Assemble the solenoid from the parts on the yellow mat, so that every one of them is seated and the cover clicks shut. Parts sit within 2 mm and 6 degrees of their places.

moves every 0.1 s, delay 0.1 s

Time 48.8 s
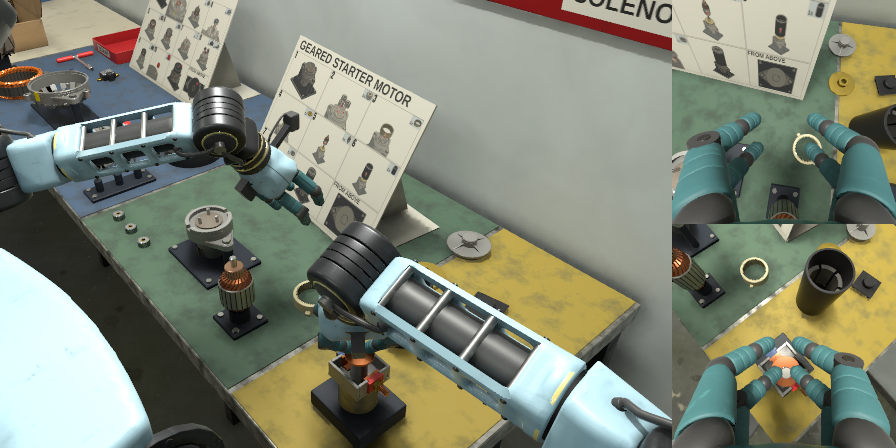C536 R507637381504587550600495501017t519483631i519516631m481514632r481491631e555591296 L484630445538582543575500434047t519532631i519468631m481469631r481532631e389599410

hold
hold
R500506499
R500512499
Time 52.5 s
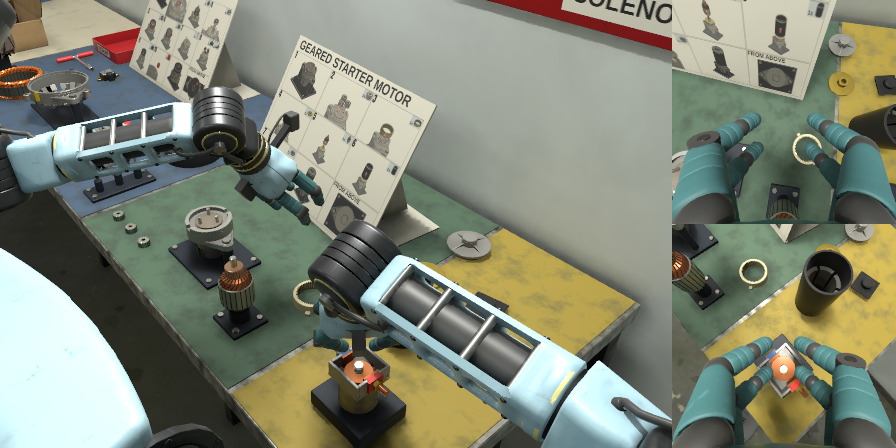C536 R508635381504586550600495499028t519477632i519521631m481522632r481477632e555591296 L484630445538582543575500434047t519532631i519468631m481469631r481532631e389599410

R527486523501506499500
R535491530502509499500
R540494534503511499500
R543496536504513499500
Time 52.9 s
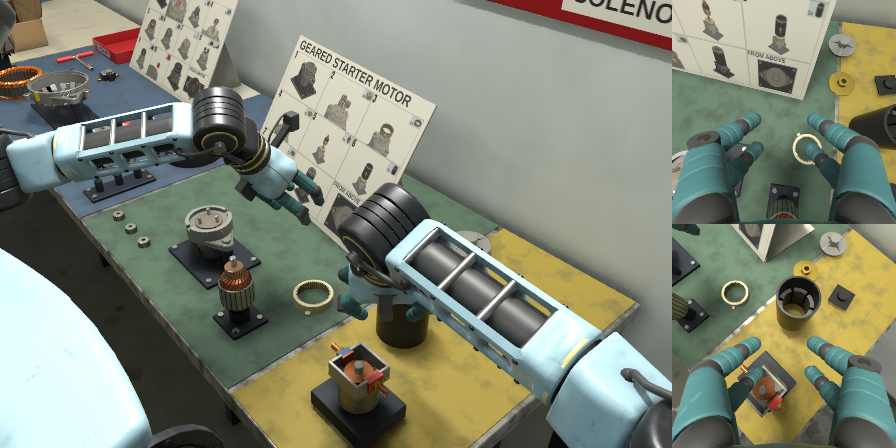C536 R518630391509586550599495491047t519468631i519532631m481532632r481468631e555588298 L484630445538582543575500434047t519532631i519468631m481469631r481532631e389599410

R545497537504514499500
R547498538505515499500
R547499539506516499500
R547502539507516498500
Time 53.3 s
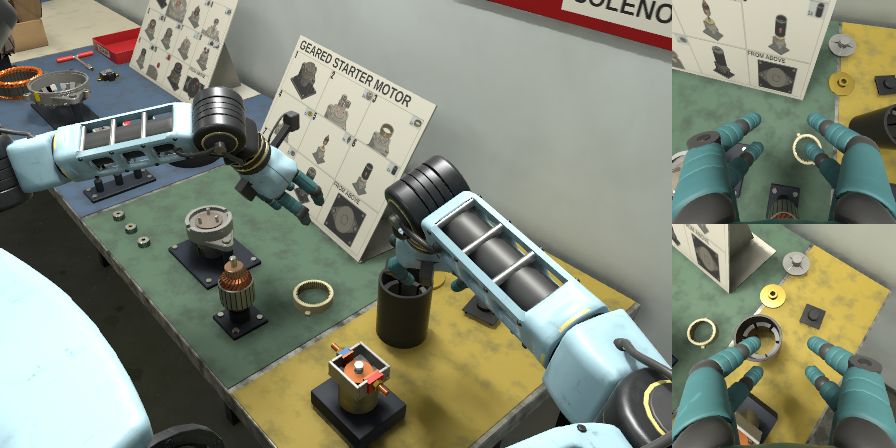C536 R535630405518584552596496473048t519468631i519532631m481532631r481468631e553587304 L484630445538582543575500434047t519532631i519468631m481469631r481532631e389599410

R546506538507516498500
R544513535507514498500
R540519531507513498500
R531527524506511499500
